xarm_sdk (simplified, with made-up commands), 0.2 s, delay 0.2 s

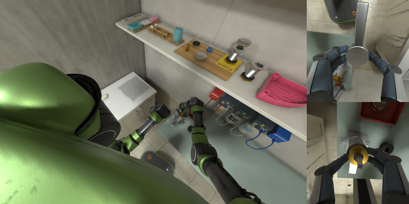R 575 26 119, -1 -9 -100, 0 -100 9, 38, tips 0 -28 145, 12 27 146, -12 28 146. L 381 194 190, -2 -6 -100, 26 96 -6, 41, tips 0 30 145, 12 -29 146, -12 -27 146. Base. Camera 94 38 976, 45 28 -85, 52 -85 0
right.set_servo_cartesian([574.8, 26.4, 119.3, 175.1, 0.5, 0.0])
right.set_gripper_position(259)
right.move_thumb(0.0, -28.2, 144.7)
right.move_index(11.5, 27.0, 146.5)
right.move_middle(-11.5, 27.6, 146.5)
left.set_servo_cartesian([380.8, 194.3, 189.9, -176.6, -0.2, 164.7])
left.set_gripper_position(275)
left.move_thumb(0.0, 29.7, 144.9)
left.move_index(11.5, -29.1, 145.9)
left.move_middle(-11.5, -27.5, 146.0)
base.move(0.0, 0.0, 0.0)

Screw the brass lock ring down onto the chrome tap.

right.set_servo_cartesian([575.9, 25.8, 119.3, 175.8, 0.1, -42.0])
right.set_gripper_position(160)
right.move_thumb(0.0, -7.1, 137.9)
right.move_index(11.5, 9.9, 141.6)
right.move_middle(-11.5, 11.8, 142.4)
left.set_servo_cartesian([380.3, 193.9, 190.3, -176.7, -0.2, 164.7])
left.set_gripper_position(178)
left.move_thumb(0.0, 3.8, 135.9)
left.move_index(11.5, -6.2, 138.1)
left.move_middle(-11.5, -7.5, 140.0)
base.move(-0.1, 0.0, 0.0)
